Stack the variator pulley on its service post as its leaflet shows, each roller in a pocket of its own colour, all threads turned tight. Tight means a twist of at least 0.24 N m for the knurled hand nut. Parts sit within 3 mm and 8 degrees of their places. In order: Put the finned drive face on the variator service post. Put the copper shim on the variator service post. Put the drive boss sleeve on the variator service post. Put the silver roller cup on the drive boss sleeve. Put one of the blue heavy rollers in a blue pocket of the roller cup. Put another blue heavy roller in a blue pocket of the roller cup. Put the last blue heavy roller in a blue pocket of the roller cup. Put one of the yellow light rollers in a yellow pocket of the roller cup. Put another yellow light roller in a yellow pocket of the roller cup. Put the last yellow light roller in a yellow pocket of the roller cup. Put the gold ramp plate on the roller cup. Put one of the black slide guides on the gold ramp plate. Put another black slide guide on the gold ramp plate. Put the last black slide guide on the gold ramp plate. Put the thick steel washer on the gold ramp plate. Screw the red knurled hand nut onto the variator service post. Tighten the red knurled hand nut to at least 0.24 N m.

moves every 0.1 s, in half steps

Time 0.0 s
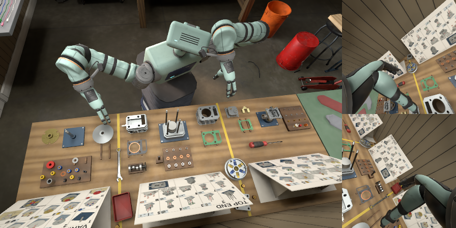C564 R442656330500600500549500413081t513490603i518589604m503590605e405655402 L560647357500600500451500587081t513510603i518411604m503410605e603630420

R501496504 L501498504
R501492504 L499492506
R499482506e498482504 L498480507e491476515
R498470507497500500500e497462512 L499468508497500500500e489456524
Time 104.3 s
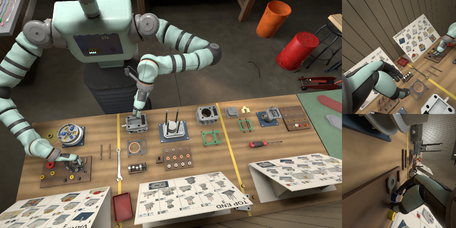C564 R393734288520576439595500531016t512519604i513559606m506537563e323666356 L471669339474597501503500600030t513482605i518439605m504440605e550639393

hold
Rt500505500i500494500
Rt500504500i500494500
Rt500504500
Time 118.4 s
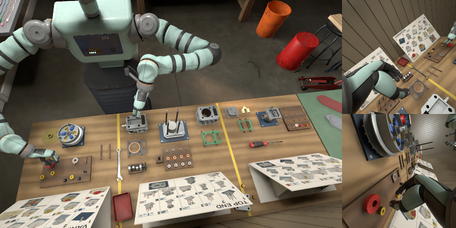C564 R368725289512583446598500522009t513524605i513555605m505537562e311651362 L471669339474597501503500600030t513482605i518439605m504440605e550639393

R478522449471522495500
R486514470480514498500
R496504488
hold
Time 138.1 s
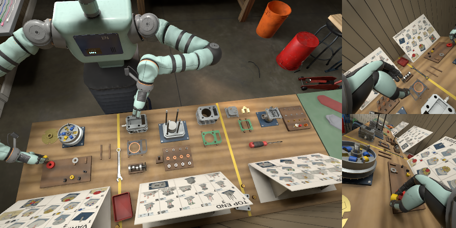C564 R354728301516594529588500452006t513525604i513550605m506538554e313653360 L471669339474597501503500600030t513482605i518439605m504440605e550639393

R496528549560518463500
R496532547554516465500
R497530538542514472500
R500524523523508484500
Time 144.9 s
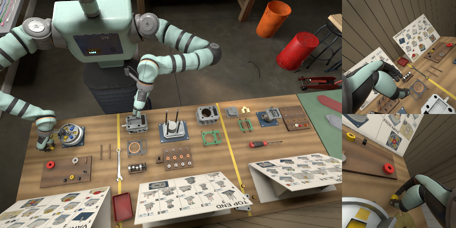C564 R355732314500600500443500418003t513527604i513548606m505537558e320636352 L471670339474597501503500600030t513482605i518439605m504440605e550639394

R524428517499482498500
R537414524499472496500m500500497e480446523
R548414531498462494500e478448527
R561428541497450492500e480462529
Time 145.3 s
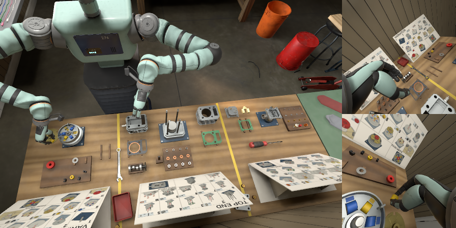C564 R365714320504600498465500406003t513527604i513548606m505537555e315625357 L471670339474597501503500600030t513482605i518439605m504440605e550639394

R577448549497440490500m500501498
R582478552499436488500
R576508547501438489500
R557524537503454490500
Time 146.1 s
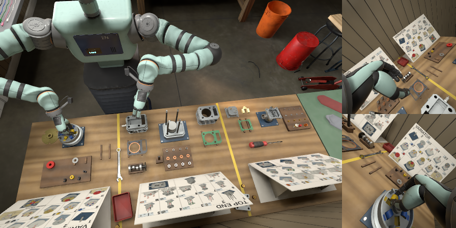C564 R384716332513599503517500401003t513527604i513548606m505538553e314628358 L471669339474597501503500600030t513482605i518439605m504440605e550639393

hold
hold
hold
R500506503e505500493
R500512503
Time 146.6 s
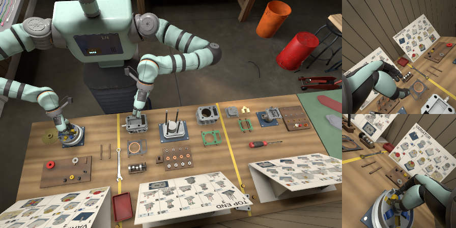C564 R384716332513599503517500401003t513527604i513548606m505538553e315628358 L471669339474597501503500600030t513482605i518439605m504440605e550639393

R501516502
R500516503
R500512503
R501506502t503514496m500500499
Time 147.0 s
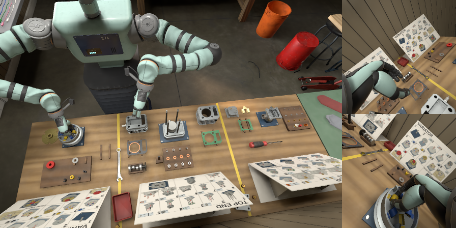C564 R384720332513599503517500401003t513527604i513548606m505538553e315631356 L471669339474597501503500600030t513482605i518439605m504440605e550639393

R500502503
hold
hold
hold
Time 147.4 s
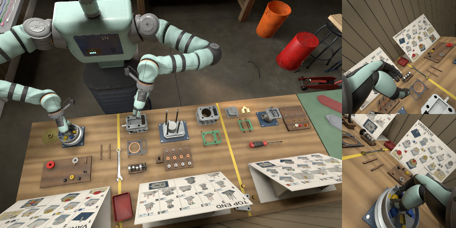C564 R384721332513599503517500401003t513527604i513549606m505538553e316632356 L471670339474597501503500600030t513482605i518439605m504440605e550639393

hold
Rt501507498i501493498
Rt500499500i500499500
Ri500501500
Rt500498500i500501500
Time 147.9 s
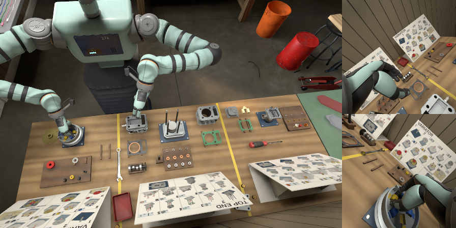C564 R384721332513599503517500401005t513526605i513550606m505538552e316632356 L471670339474597501503500600030t513482605i518439605m504440605e550639393

Rt500498500i500502500
Rt500497500i499502500
R500498500i499503499
Rt500499500i500504499m500499502
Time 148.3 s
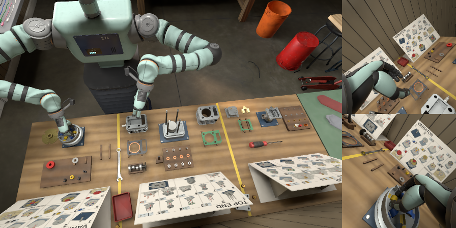C564 R384721332513599503517500401009t513524605i513552606m505538552e316632356 L471669339474597501503500600030t513482605i518439605m504440605e550639393

Rt500501500m500500504
Ri500502500m500499507
R500492503
R500482503i500499500m500500503
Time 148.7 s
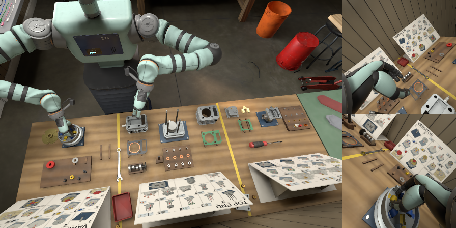C564 R384721332513599503517500401010t513524605i513556605m505537558e315631356 L471670339474597501503500600030t513482605i518439605m504440605e550639393

R500472497498500501500i500499500m500500502
R503466488498500507500m500500502
R507470464496500518500
R512486432495500532500m500500502e567472449
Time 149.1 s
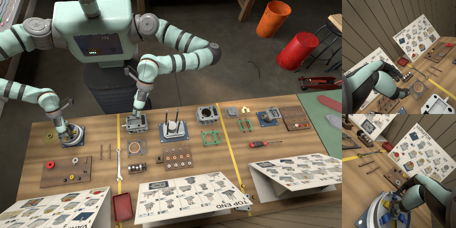C564 R384715328507600501517500401009t513524605i513555605m505536561e318626355 L471669339474597501503500600030t513482605i518439605m504440605e550639393

R516504408494502541500e596480434
R519518398492502545500e607498436
R519526398492502547500e615514442
R517530400492502547500e620528451
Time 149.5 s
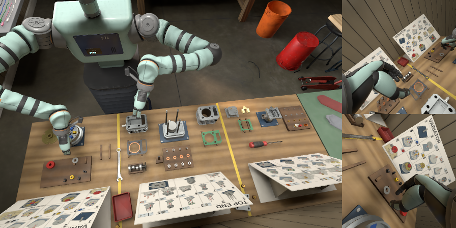C564 R387719305474597496516501401009t513524605i513555605m505536562e340625342 L471670339474597501503500600030t513482605i518439605m504440605e550639393

R516534401492502547500e618544463
R516536401492502547500e615558475
R515530412494500541500
R511522433494500531500
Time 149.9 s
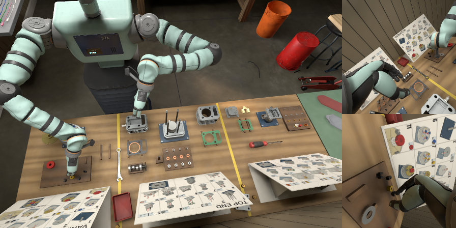C564 R390726284443582493514502401009t513524605i513555605m505536562e364636336 L471670339474597501503500600030t513482605i518439605m504440605e550639393

R506514459495500519500
R500506484496498508500
hold
hold
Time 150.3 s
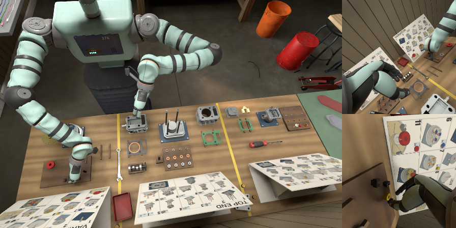C564 R391728278436577491514501401009t513524605i513555605m505536562e370642336 L471670339474597501503500600030t513482605i518439605m504440605e550639394

hold
hold
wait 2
R497496502
R495496504
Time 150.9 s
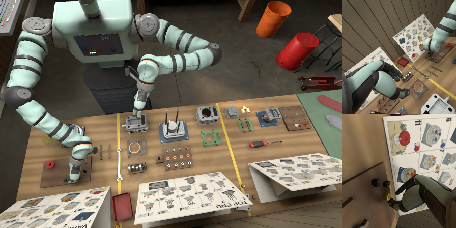C564 R391728278436577491514500401009t513524605i513555605m505536562e370642336 L471670339474597501503500600030t513482605i518439605m504440605e550639394

hold
hold
R498498501
hold
R498500501t500495500i500504500
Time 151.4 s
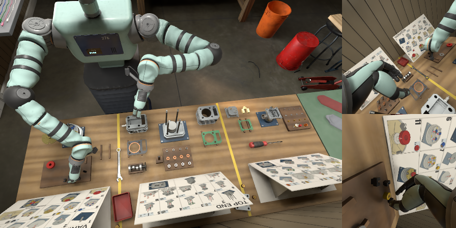C564 R390728278436577491514500401009t513524605i513555605m505536562e370642336 L471670339474597501503500600030t513482605i518439605m504440605e550639394

R498506501
R497514502
R497520502
R500520503
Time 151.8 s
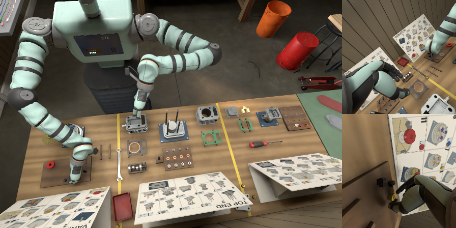C564 R390732278436577491514501401015t513519605i513559605m505536562e371645337 L471670339474597501503500600030t513482605i518439605m504440605e550639394

R500514503
R498506501
hold
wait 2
Rt500506500i500495500
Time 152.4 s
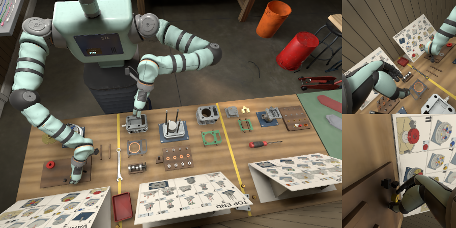C564 R390734278436577491514500401016t513519605i513559605m505536562e371647337 L471670339474597501503500600030t513482605i518439605m504440605e550639394

hold
Ri500495500
Rt500505500i500494500
Rt500504500
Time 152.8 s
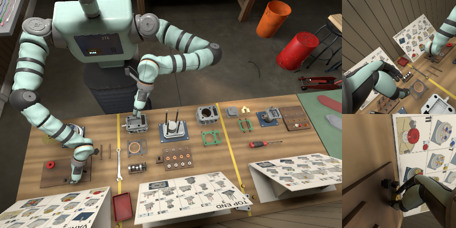C564 R390734278436577491514500401007t513525605i513553606m505536562e371647337 L471670339474597501503500600030t513482605i518439605m504440605e550639394

Rt500503499i500497499
Rt500507497i501493497m500500498
Rt501510496i502490496m500500497
R498492504
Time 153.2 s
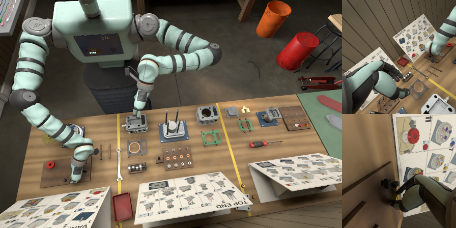C564 R390734278436577491514500401005t513526604i513552605m505537560e371647337 L471670339474597501503500600030t513482605i518439605m504440605e550639394

R498484504t501510497i502490497m500500497
R489476509500502490500m500500497
R473474521503500472500i501490497e441452496
R454478536507500454500m500500497
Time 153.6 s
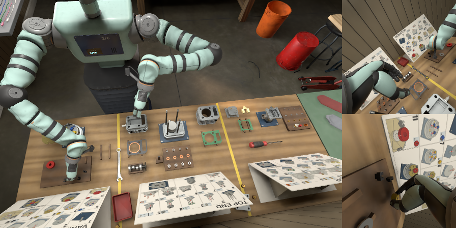C564 R387730281448585492515500401005t513526604i513552605m506537557e364640336 L471670339474596501503500600030t513482605i518439605m504440605e550639394

R440484550509500437500
R432488559510500429500
R429492561512500424500m500500498
R429494559512500424500
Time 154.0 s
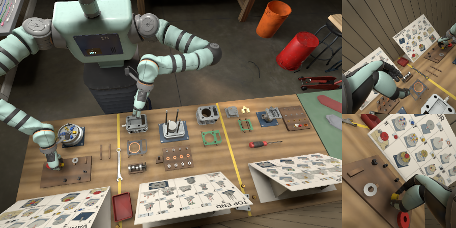C564 R374729293499600499514500401005t513526604i513552605m506537554e330634345 L471669339474597501503500600030t513482605i518439605m504440605e550639394

R429496559512500424500
R432504559512500424500m500501499
R433512561510500426500
R433522558510498429500
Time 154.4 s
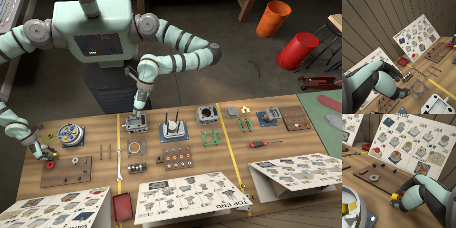C564 R361730306551585508514501401006t513526604i513552605m506538553e306642367 L471669339474597501503500600030t513482605i518439605m504440605e550639394

R435532554509498434500
R451532541506500449500
R475526523502502470500
R491516512500502487500
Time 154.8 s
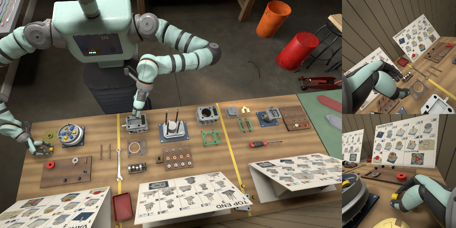C564 R354736313575566511514500401006t513526604i513552605m506538553e301655378 L470669339474597501503500600030t513482605i518439605m504440605e550639393

R499506506
hold
hold
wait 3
R503496500
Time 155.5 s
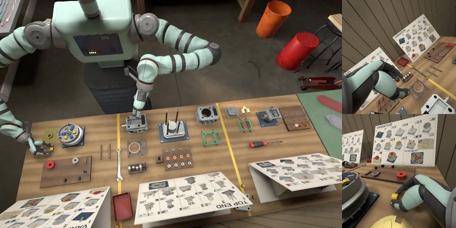C564 R353737313576564511514500401006t513526604i513552605m506538553e301656378 L471669339474597501503500600030t513482605i518439605m504440605e550639393

hold
hold
hold
Rt501505499i501495499
Rt499500500i500499500
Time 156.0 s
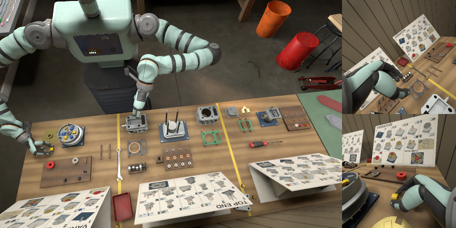C564 R354737313576565511514500401006t513526604i513552605m506538553e301656378 L471669339474597501503500600030t513482605i518439605m504440605e550639393

Rt500499500i500501500
Rt500498500i500501500
Rt500498500i500502500
Rt500497500i500503500
hold
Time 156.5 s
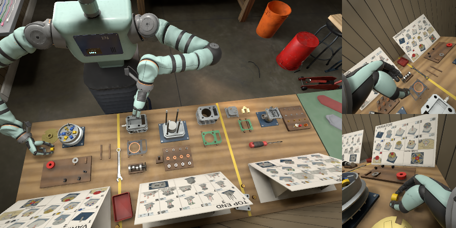C564 R354737313576565511514500401010t513523604i513555605m506538553e301656378 L471669339474597501503500600030t513482605i518439605m504440605e550639393

Ri500503500m500498503
Rt500499500i500503500m500499506
Rt500499500m500499506
R502492503m500500505
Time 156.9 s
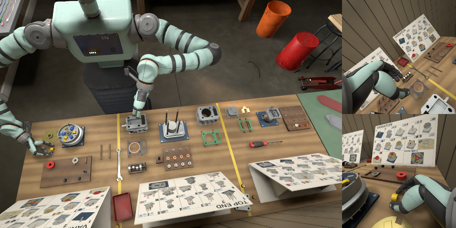C564 R354737313576565511514500401013t512521604i513558605m506536558e301656378 L471669339474597501503500600030t513482605i518439605m504440605e550639393

R502482503m500500502
R503474500499490506500m500500502
R503468498497476512500
R506470495493460521500m500500502
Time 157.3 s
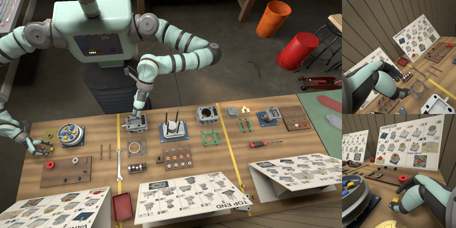C564 R354732313571568516522499403014t512521604i513559605m506536561e301651376 L471669339474597501503500600030t513482605i518439605m504440605e550639393

R508476494490444529500
R509482495486436534500
R509486498480434533500
R509490498475432530500
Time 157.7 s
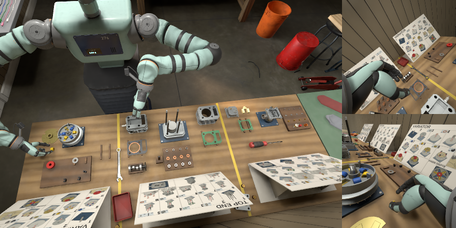C564 R355729312542584533563499423014t512521604i513559605m506536562e307644366 L471670339474597501503500600030t513482605i518439605m504440605e550639393

R510492500473432527500
R508494501470432524500
R508494501466432519500
R507496502464434513500
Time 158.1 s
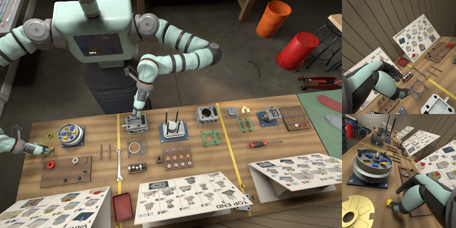C564 R355729311510596524594499465014t512521604i513559605m506536562e311641360 L471669339474597501503500600030t513482605i518439605m504440605e550639393

R507498505463434509500
R507498505468442505500
R502498503476456501500
R500498503486472501500
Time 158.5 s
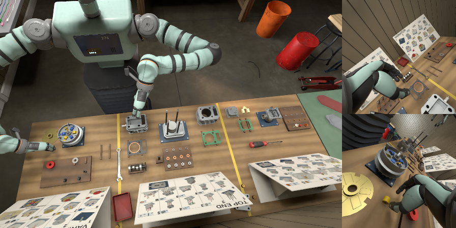C564 R356729311500600502600500508014t512521604i513559605m506536562e312641359 L471669339474597501503500600030t513482605i518439605m504440605e550639393

R500498503494488499500
hold
R501498502500500500500
hold
hold
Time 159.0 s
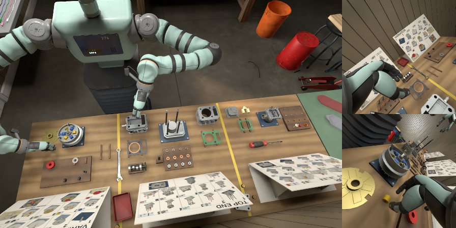C564 R356730311500600500599500514014t512521604i513559605m506536562e312642359 L471669339474597501503500600030t513482605i518439605m504440605e550639393

R499500506500498500500
R497506510
R496514514501496502500
R496518514501496502500
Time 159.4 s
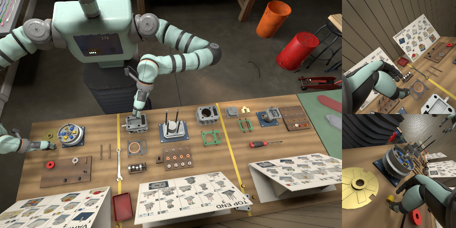C564 R355732313500600500599500516014t512521604i513559605m506536562e312643359 L471669339474597501503500600030t513482605i518439605m504440605e550639393

R496514508
R500506503500498500500
R502502503
hold
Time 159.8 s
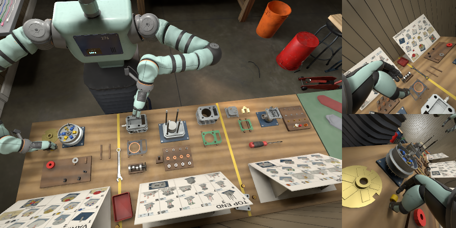C564 R355735314500600500598500517014t512521604i513559605m506536562e313644359 L471669339474597501503500600030t513482605i518439605m504440605e550639393

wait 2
Rt500504501i500494500
hold
Rt500504500i500494500
Rt500506500i500494500
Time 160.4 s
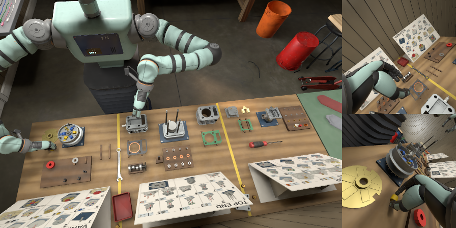C564 R355735314500600500598500517008t512524605i513553606m506536562e313644359 L471669339474597501503500600030t513482605i518439605m504440605e550639393

Rt500506500i500494500
Rt500505500i501494500
Rt501503499i501496499
Rt501508497i502491497m500501499
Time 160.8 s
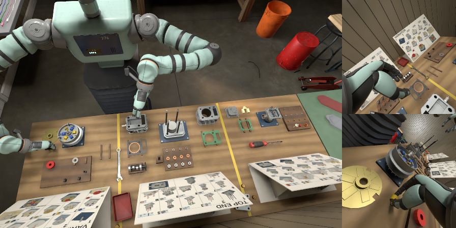C564 R355734314500600500598500517004t512527605i513550606m506536562e313644359 L471669339474597501503500600030t513482605i518439605m504440605e550639393

Rt501513495i502487494m500500497
Rt501515495i502486494
R501490502t501515495i502486495m500500497
R502482503t502515495m500500497
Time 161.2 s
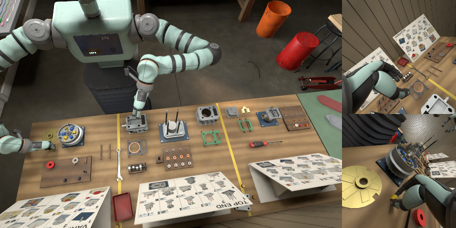C564 R355734313500600500598500517002t512527604i513549605m506536559e313644359 L471670339474597501503500600030t513482605i518439605m504440605e550639393

R507464509500496500500
R515438519503488500500m500500497
R522424528506482501500
R530420538507478502500
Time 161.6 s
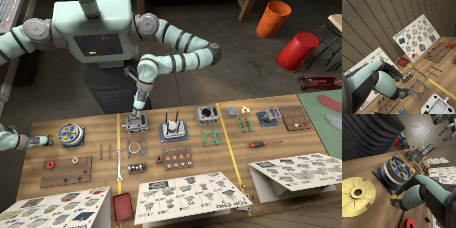C564 R358723317499600502597500525002t512528604i513549606m506537556e311636361 L471669339474597501503500600030t513482605i518439605m504440605e550639393

R541430549508470504500m500500498
R553452560511460504500
R556476565514456504500
R555498563512458506500m500501498
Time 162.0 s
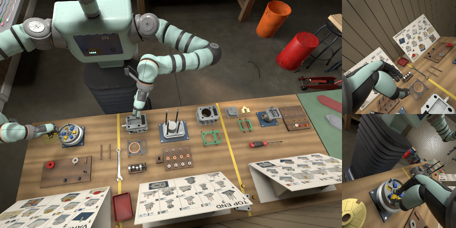C564 R368712329495600508586501551002t512528604i513549606m506537554e313630359 L471669339474597501503500600030t513482605i518439605m504440605e550639393

R544510549508468504500
R524514527504484502500
R507510512503494500500e516506485
R499504506
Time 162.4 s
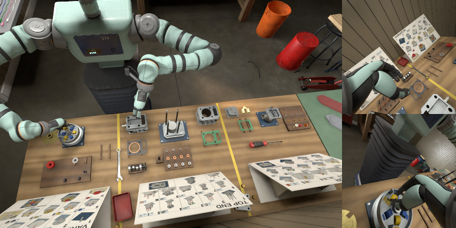C564 R374715336491599511577500563003t512528604i513549606m506538553e317631355 L471670339474597501503500600030t513482605i518439605m504440605e550639393

hold
hold
hold
hold
R501504502
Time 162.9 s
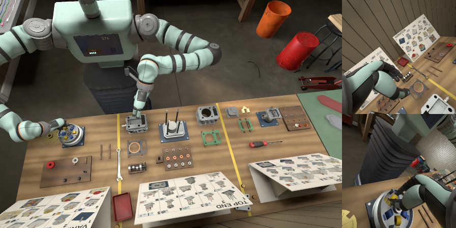C564 R374715336491599511577500563003t512528604i513549606m506538553e318631355 L471669339474597501503500600030t513482605i518439605m504440605e550639393

R501512502
R498518501
R498518501
R500512503500502500500
